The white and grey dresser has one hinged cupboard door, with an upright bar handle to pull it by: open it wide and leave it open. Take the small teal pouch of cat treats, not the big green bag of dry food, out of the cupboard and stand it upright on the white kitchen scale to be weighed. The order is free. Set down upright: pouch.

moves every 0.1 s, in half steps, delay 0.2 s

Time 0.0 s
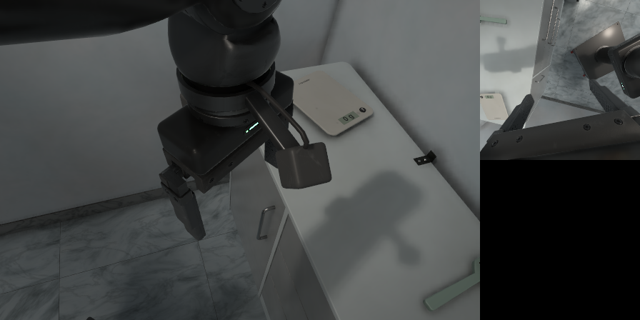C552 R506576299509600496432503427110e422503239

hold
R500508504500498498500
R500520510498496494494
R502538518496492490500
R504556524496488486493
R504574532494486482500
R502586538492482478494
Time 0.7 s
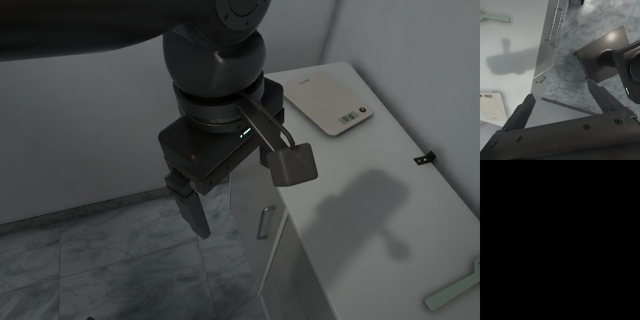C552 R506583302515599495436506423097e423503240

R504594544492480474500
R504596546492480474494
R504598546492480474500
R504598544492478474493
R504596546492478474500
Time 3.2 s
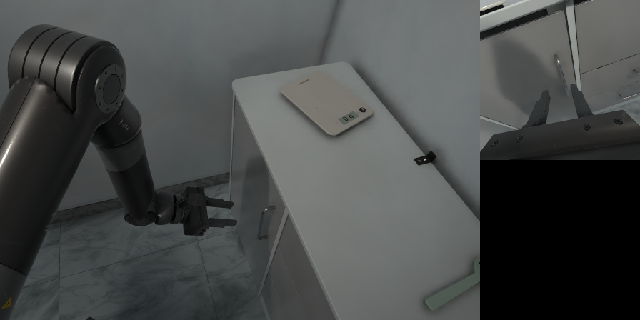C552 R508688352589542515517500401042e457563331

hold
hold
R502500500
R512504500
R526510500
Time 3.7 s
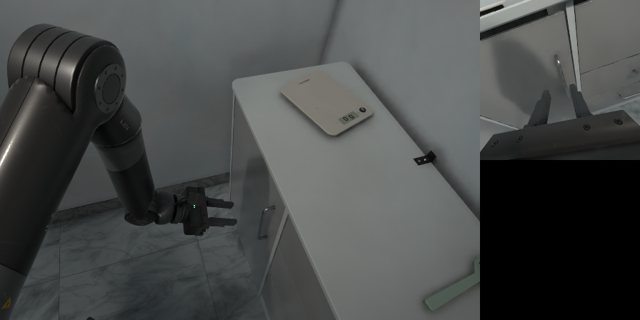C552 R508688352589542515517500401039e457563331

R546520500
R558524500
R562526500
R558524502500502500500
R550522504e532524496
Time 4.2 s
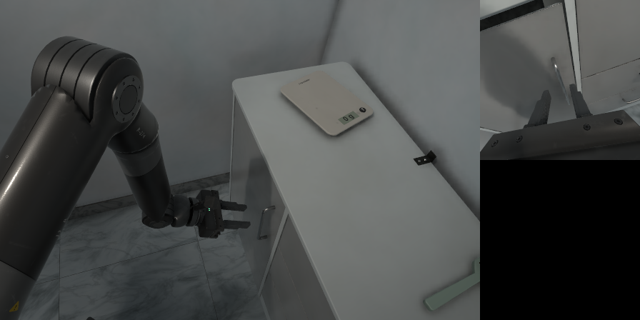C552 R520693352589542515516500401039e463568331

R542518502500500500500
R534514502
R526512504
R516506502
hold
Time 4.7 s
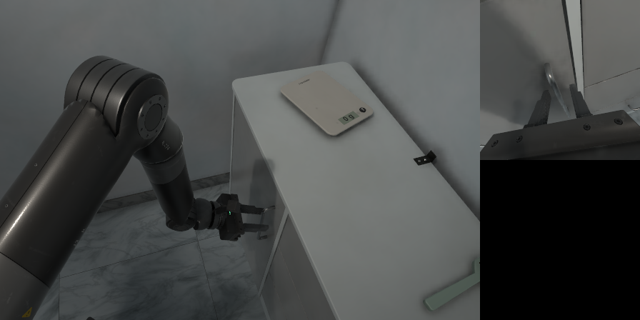C552 R530698353589542514516500401039e469574330

hold
R498500500500500500492
hold
hold
hold
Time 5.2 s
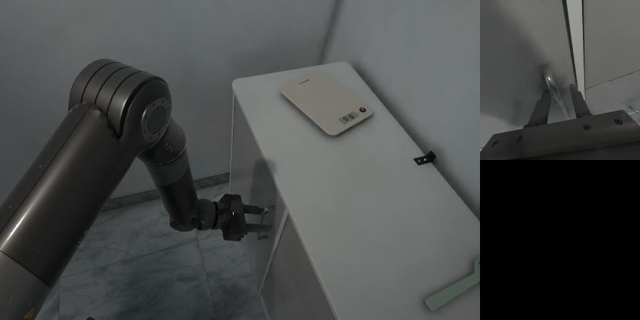C552 R531698353589542514516500401039e469574330

hold
R500500500500500500492
hold
R500498500500500500492
hold
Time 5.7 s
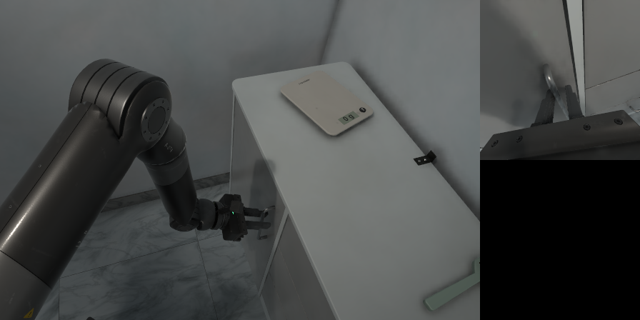C552 R531698353589542514516500401019e469574330

R500500500500500500493
hold
R502500494500500500496
hold
hold
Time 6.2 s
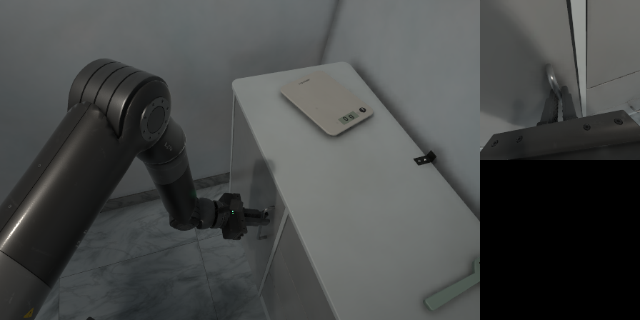C552 R531698354589542515517500401010e469574330

hold
hold
R490500492
R472500492
R448500490
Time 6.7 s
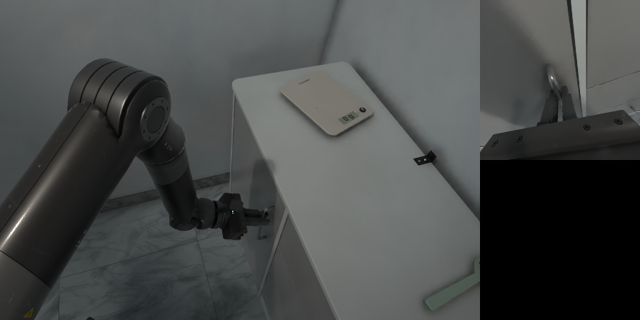C552 R530698354589542515517500401010e469574330

R428500491
R410500495502498500500
R400502501
R396502507e454500518
R394502513500496502500e452502516
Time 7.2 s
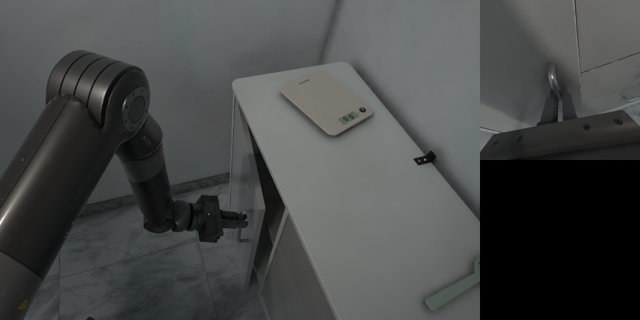C552 R511698352590542515516500401010e459573334

R396502521e448504518
R396502527502496500500e444506518
R398502535502496500500e446508516
R400502541
R404502547502496502500
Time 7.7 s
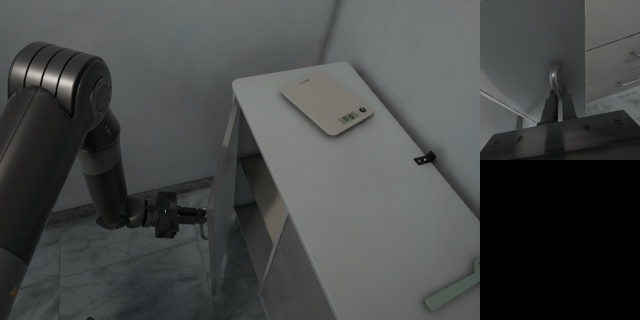C552 R484698356589542516518500402010e445574338

R408502553
R412502559500494500500e452516512
R414502563e456520510
R419502569e458520510
R421502573e458522508
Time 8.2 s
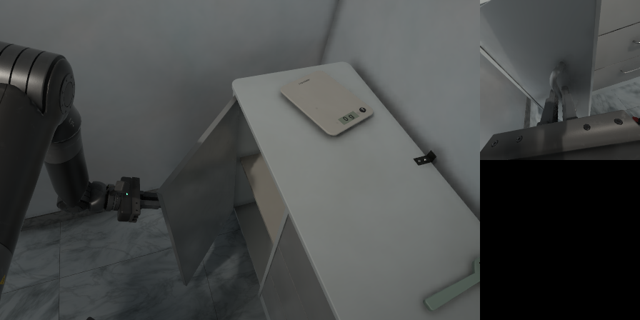C552 R459698368589542518520499402010e432577341

R427502577502496500500e460526508
R431500581e462528508
R437500584500496500500e464532508
R439500590e466536508
R445500592e468542508
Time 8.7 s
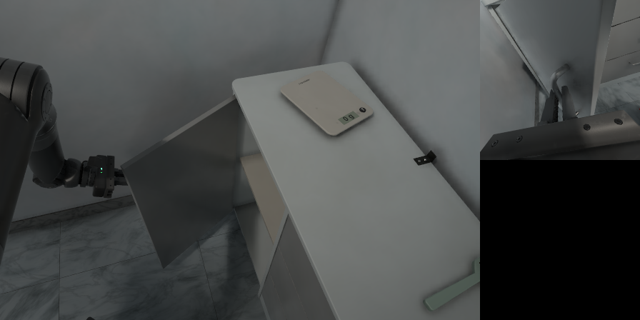C552 R440698388589542519521500402010e421584343

R449500594502496500500e468546506
R457500596
R461498596
R469498590
R475498580500496500500
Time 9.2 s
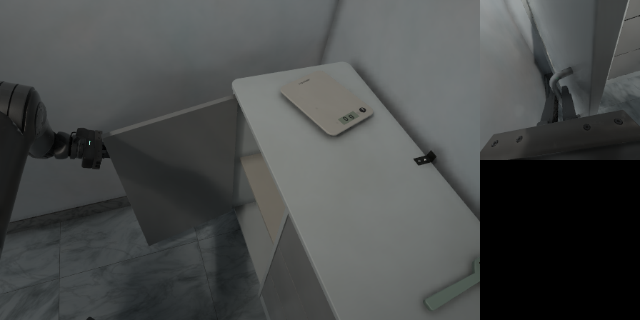C552 R427698412588542520522500403010e412598345

R482498560
R488498540
R492498520
hold
hold
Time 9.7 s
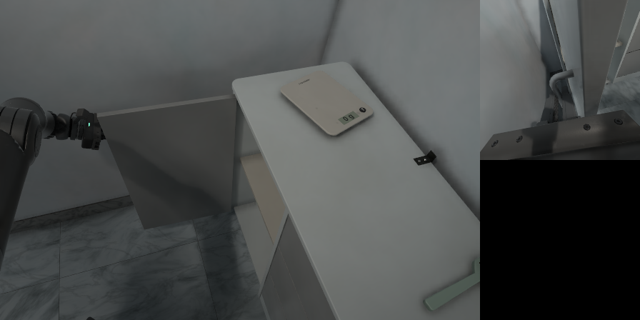C552 R424699426588542521524500403010e407609345

R496498500
R496498500500498500518
hold
hold
hold
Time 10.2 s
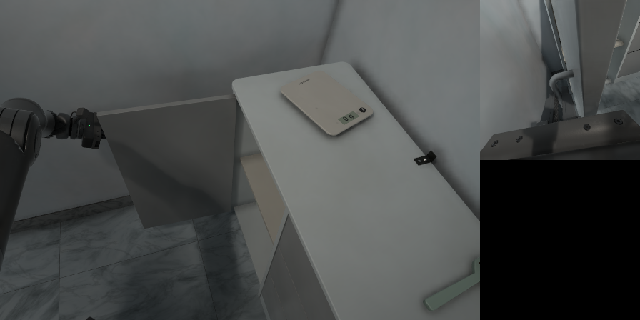C552 R424699426588542522524500403010e407609345

hold
hold
R498498500
R486498498
R470500494
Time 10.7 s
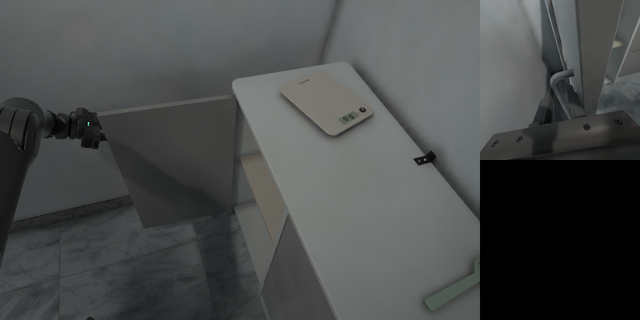C552 R423698426588542522525500403028e407608345

R448500486
R432500479
R420500473e464508492
R426500461502500500507
R459500434
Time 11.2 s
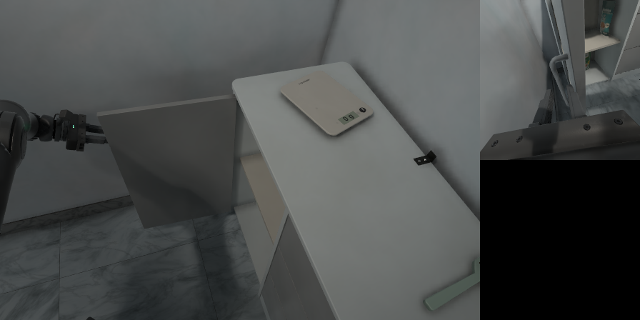C552 R409698422588542522525500403028e399610343

R495500408500500500513
R521500394
R535500394498502500520e534434500
R557500404500502498500e542446502
R579498421502502494514e544454502
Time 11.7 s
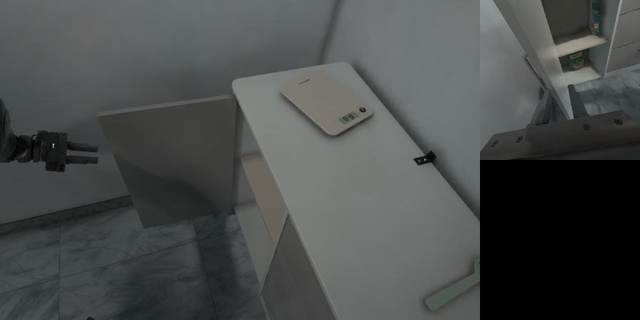C552 R408698396588542523525500403046e401595343

R598496443502500490500e542466502
R610494459502500488506e542476502
R614494471502498486500e542484502
R614494479502498486506e542490502
R614494481502498486500e542494502
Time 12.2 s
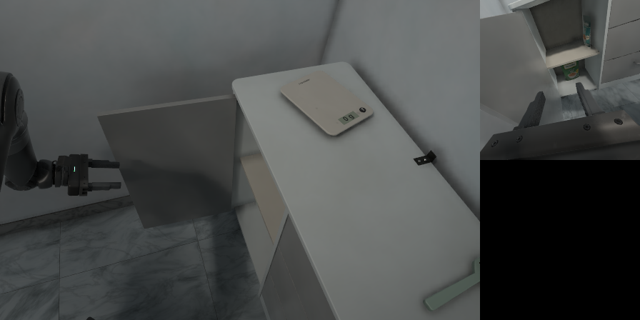C552 R432697385591533525527500404062e412586343

R614494481504498486506e542496502
R614494481504498488500e542500502
R610494481504498488504e542502502
R600494483502498488500
R586496487502498490500
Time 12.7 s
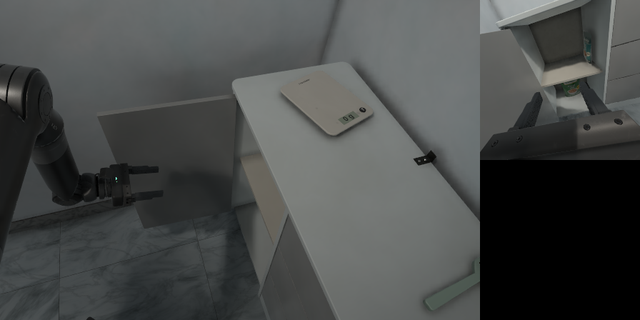C552 R462696380593522528529500404078e424586344

R564496490502500494500
R542496492502500496500
R520498496
R506500498500500498503
hold
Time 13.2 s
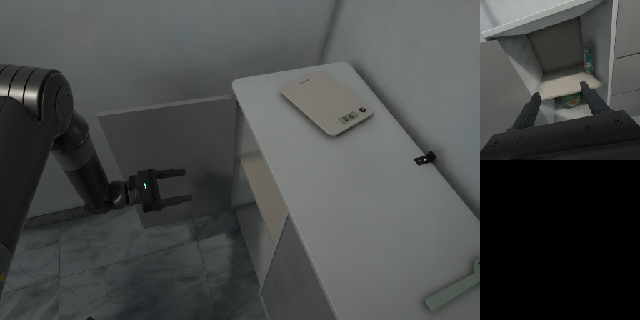C552 R477695378594516529530500404078e429586344

hold
hold
hold
hold
hold
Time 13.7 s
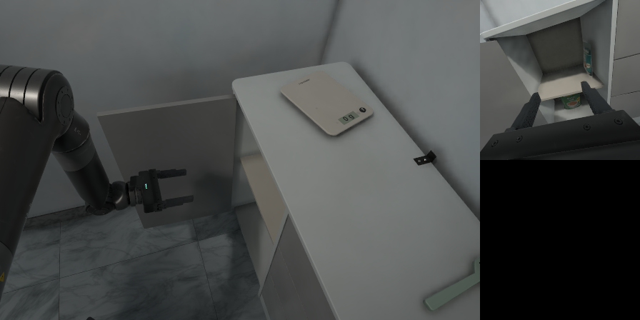C552 R477695378594516529530500404081e429587344

R514500498500502500497
R530504494500502502493
R552508490500504502500e536504498
R570512487500506502492
R592516485498508502492
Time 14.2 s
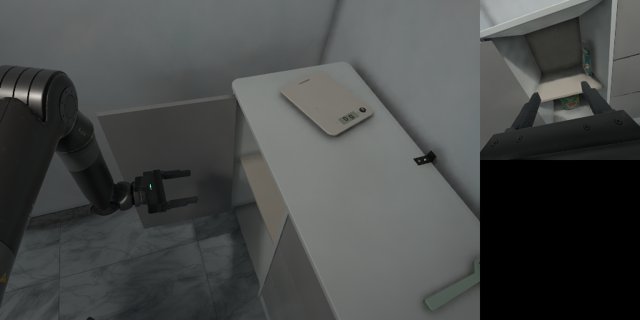C552 R484696376595516527527500404073e432587344

R602516481498510504492
R608518481500510504493e564512492
R610516481500510504492e566514491
R608518481500510504500e564516488
R608518481500510504495e562518486
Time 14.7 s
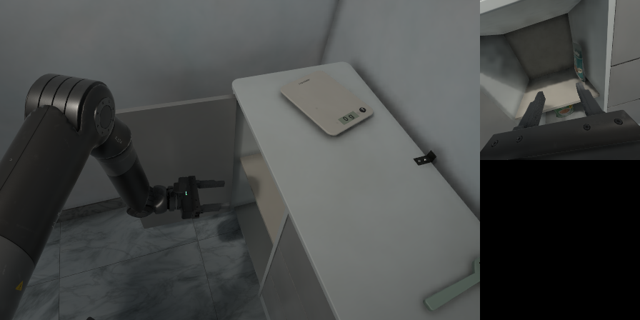C552 R509701372596519519519500402057e447590342

R608518479498510504500e562520484
R608516481498508504494e560520482
R608518481500508504500e558522482
R604518481500510504496e556526480
R594514483500508502500e552524480
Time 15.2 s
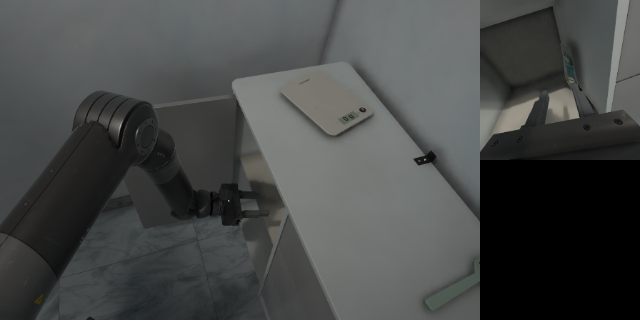C552 R537706367597522510510500401046e463596338

R580512485500506502500
R560508488500504502500
R540506492500504502500
R518504496
R506502498500500500497
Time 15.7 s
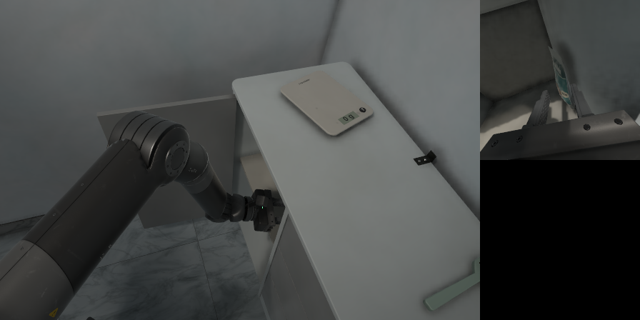C552 R556709364597524504504500400042e473601334

R500498502500500500497
hold
hold
hold
R514502500
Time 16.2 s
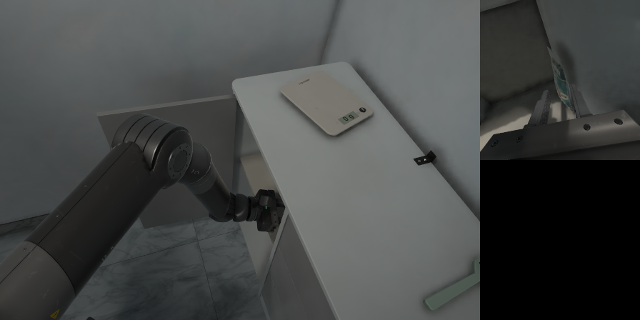C552 R557709364597524504504500400039e474601334

R528504500
R544506500
R550506504
R550508504
R542506504
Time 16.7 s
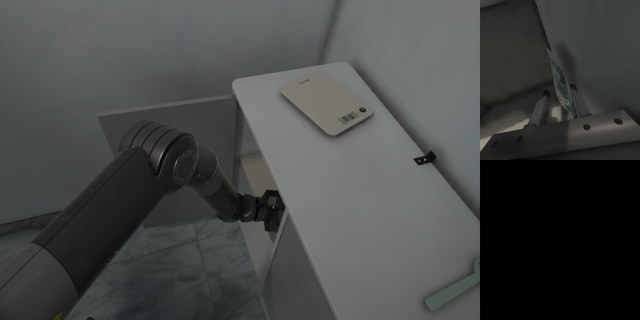C552 R565710364597524504504500400039e477605333

R538506506
R536506508
R534508508
R532508508
R528510508
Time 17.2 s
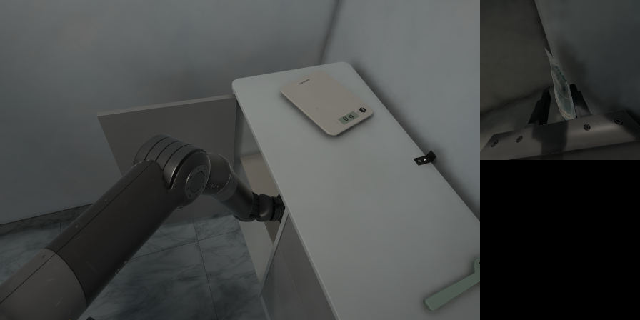C552 R576712366597524504504500400039e481611330

R526508508
R524510506
R526510506
R524510508e516524486
R520510506
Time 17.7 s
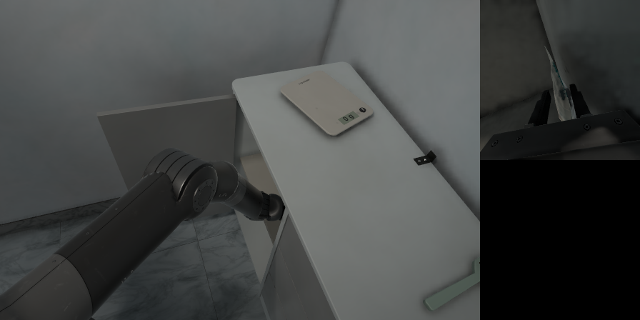C552 R583715368597524504504500400039e484617328

R512506502
hold
hold
hold
R500500500498500500461
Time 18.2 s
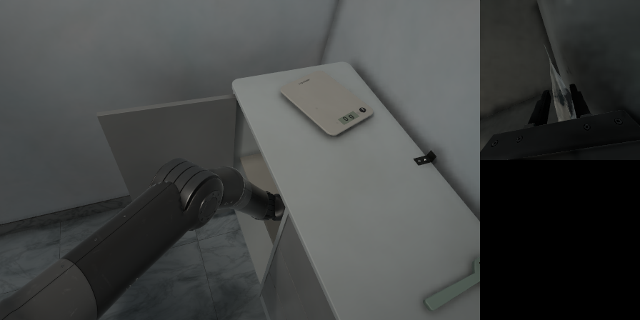C552 R585716369597524504504501400039e486620326

hold
hold
hold
hold
hold
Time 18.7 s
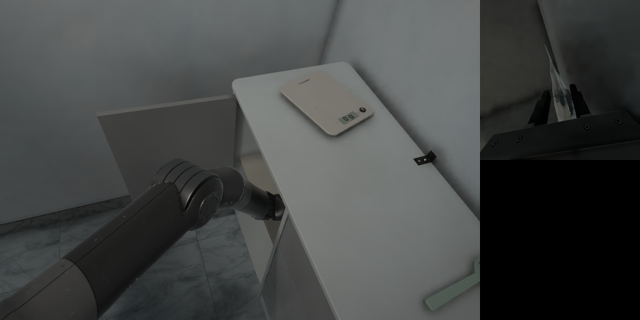C552 R586716369597524504504500400033e486620326

hold
hold
hold
hold
R494492502
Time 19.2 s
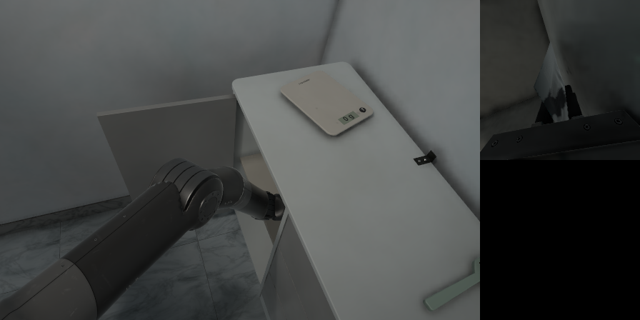C552 R586716369597524504504500400022e486620326

R488484504
R472474506
R458474506
R446480506
R446488504
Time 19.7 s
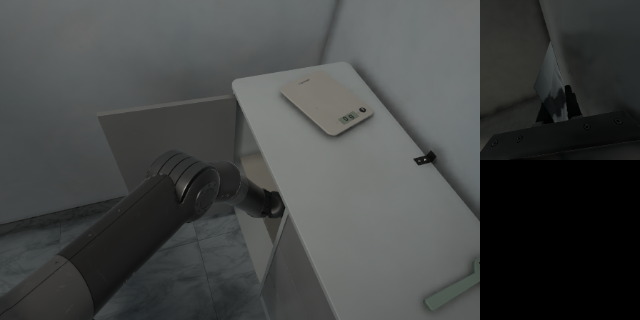C552 R580713370597525504504500400021e483614329

R456492502
R470494502
R486496500
hold
hold
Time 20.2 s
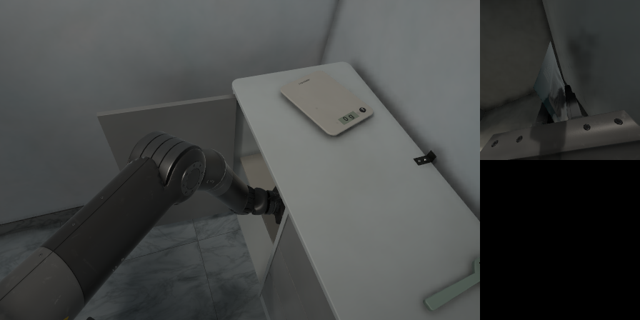C552 R570711370597524504504499400021e478609332

hold
hold
R486498500502498500500
R468496498502496500500
R444494498500494498500e480474512
